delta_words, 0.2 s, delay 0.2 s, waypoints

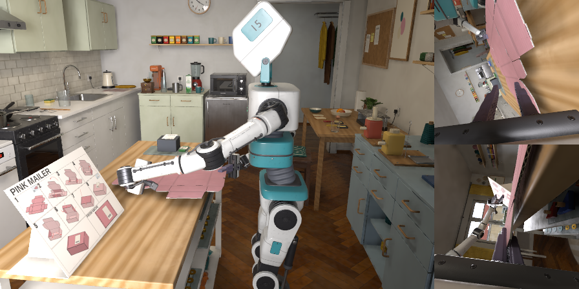R 21 622 1652, -50 -7 -86, -1 100 -7, 2. L -268 531 1357, 17 36 92, -27 91 -31, 40. Base. Camera 640, 0 28 96, 100 0 0

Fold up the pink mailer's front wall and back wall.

R up 15 away 2 tipnear 5 close 2 L away 1 tipaway 0 B500500500
